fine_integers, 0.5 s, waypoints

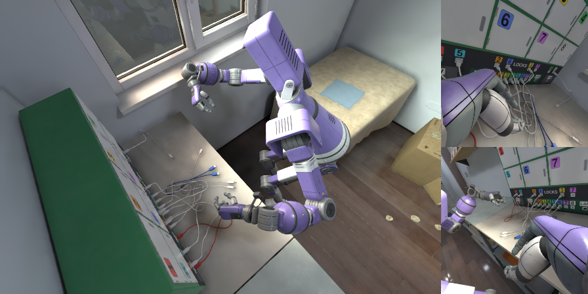R 457 -53 201, -74 22 -64, 29 96 0, 13, tips 15 27 124, 15 66 125, 6 44 75, -10 41 66. L 359 402 162, 42 -73 -54, -86 -50 0, 12, tips 15 -27 124, 15 -66 126, 7 -43 74, -10 -40 66. Base. Camera 269 693 1006, 12 -53 -84, -99 -11 -7
45729,-5321,20120,-3296,-22478,-1521,1264,1503,2729,12435,1504,6619,12497,612,4367,7450,-1042,4063,6607,35856,40233,16243,20861,-11964,11349,1229,1532,-2746,12416,1510,-6600,12572,658,-4349,7410,-1002,-4031,6631,0,0,0

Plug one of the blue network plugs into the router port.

45730,-5362,20114,-3292,-22477,-1526,1174,1488,2672,12480,1450,6717,12531,665,4321,7317,-1044,4062,6616,35926,40177,16218,20888,-11943,11339,1265,1504,-2698,12492,1496,-6638,12567,650,-4353,7423,-1002,-3980,6639,1249,-1875,1533
